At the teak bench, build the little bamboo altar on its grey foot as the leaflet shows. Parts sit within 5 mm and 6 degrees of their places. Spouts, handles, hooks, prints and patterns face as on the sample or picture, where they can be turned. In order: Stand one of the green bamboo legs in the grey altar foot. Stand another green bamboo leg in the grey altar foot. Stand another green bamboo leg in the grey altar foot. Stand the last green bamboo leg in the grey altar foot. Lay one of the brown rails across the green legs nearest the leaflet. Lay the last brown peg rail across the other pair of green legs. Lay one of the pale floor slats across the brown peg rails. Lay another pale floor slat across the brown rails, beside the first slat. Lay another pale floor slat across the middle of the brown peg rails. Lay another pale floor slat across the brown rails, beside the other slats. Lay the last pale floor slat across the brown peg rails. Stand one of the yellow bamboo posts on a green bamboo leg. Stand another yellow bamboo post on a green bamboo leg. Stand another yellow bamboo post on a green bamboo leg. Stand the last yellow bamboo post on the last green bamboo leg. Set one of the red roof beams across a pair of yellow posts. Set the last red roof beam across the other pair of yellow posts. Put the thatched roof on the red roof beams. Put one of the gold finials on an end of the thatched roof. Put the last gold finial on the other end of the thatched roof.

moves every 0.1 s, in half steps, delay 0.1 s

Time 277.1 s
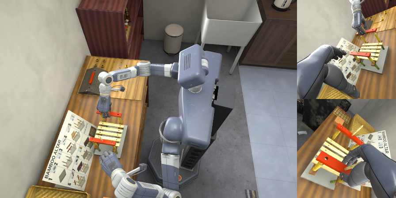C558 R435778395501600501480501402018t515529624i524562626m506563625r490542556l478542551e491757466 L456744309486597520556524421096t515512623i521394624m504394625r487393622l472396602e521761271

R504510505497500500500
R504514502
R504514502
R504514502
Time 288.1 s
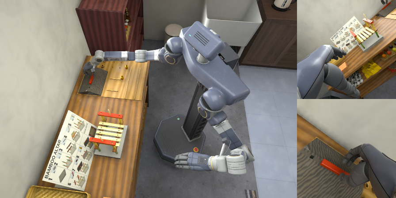C558 R381816502500600500401500512026t515527624i524567625m506567625r490540566l479540559e485772510 L545744310477597506594524475096t515512623i521394624m504394625r487393622l472396602e620761322

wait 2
R501498502
hold
R503500500
R503506500
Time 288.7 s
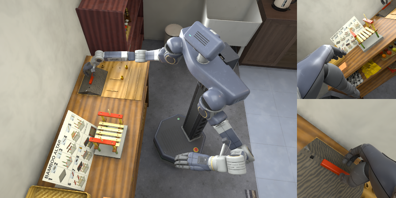C558 R381816502500600500401500512026t515527624i524567625m506567625r490540566l479540559e484772509 L545744310477597506594524475096t515512623i521394624m504394625r487393622l472396602e620761322

R503514500
R503524500
R503526500498500501500
R504526502
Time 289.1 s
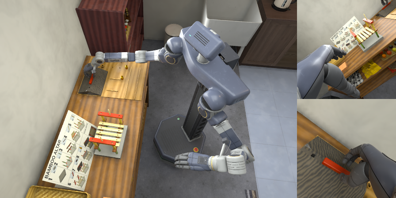C558 R381820502500600500401500512026t515527624i524567625m506567625r490540566l479540559e485773509 L545744310477597506594524475096t515512623i521394624m504394625r487393622l472396602e620761322

R504520502
R503512500
R500504500t500507500i500493500m500492500
R501502502t500502500i499500500m500499500
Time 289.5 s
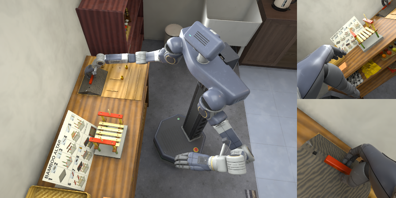C558 R381824502500600500401500512025t515527624i524567625m506567625r490540566l479540559e485774508 L545744310477597506594524475096t515512623i521394624m504394625r487393622l472396602e620761322

R501500502t501511497i499495499m500495498r500500498l500500499
Rt500503500i500496500m500495500r500500501l500499500
Rt500497501i501497501m500496501r500500501
Rt500502500i500500499m500499500r500500501
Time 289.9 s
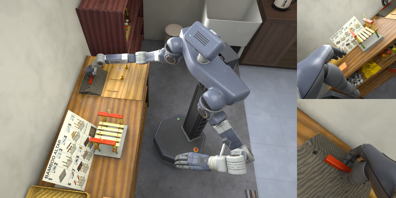C558 R381825502500600500401500512015t515532624i523562625m506562625r490540565l479539559e485774508 L545744310477597506594524475096t515512623i521394624m504394625r487393622l472396602e620761322

Rt501516495i499496498m500496497r500501498l500501498
Rt503527489i498491496m499491495r500500497l501500497
Rt503526489i498489496m499490494r500500497l501500497
R503500500t503526489i498486495m499487494r500500497l501500497
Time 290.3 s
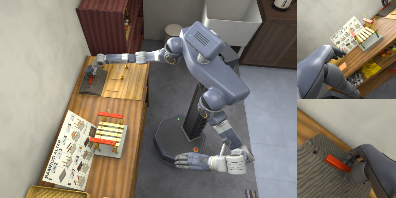C558 R381825502500600500401500512013t515534623i523562624m506562625r490540564l479539557e485774508 L545744310477597506594524475096t515512623i521394624m504394625r487393622l472396602e620761322

Rt503525490r500500497
R503498500r500500497l500500498
Rr500500497l500500498
hold
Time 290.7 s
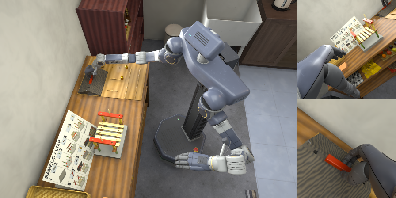C558 R381825502500600500401500512012t515534623i523562624m506562624r490540560l479539554e486775508 L545744310477597506594524475096t515512623i521394624m504394625r487393622l472396602e620761322

Ri498487496r500501497l500501498
hold
hold
R503490500
R503474500r499501499l500501499
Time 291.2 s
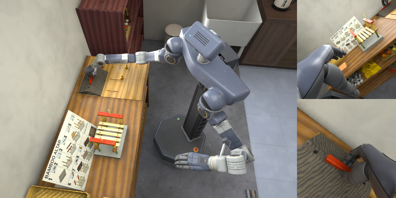C558 R381825502500600500401500512012t515534623i523562625m506561624r491541557l479540552e486775508 L545744310477597506594524475096t515512623i521394624m504394625r487393622l472396602e620761322

R500440500
R502410499e489470518
R506390489t502525489r500502499l500501499e486464520
R513388478e485466513
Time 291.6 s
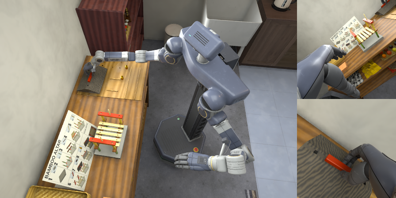C558 R381814502500600500401500512012t515534623i523562625m506562625r490541557l478541551e485772510 L545744310477597506594524475096t515512623i521394624m504394625r487393622l472396602e620761322

R518390466e483468507
R523396453e480468502
R527404442e479468494
R530410434e477468489
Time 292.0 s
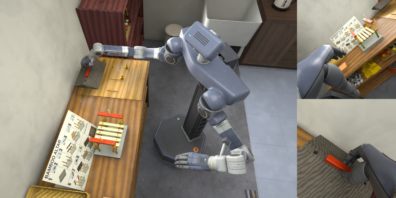C558 R384791494500600500401500512012t515535623i523562625m506562625r490543556l478542551e482765513 L545744310477597506594524475096t515512623i521394624m504394625r487393622l472396602e620761322

R533416428e476468484
R536422423e473468478
R538428419e472470471
R540434415e470466465
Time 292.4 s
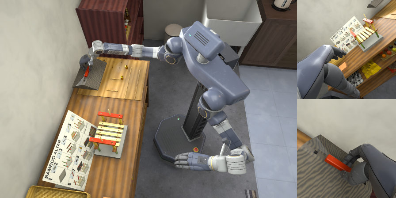C558 R391773479499600500401499512012t515535623i523562625m506562625r490543556l478542551e477759510 L545744310477597506594524475096t515512623i521394624m504394625r487393622l472396602e620761322

R540438412500502497500
R541442411
R542448408
R543450406
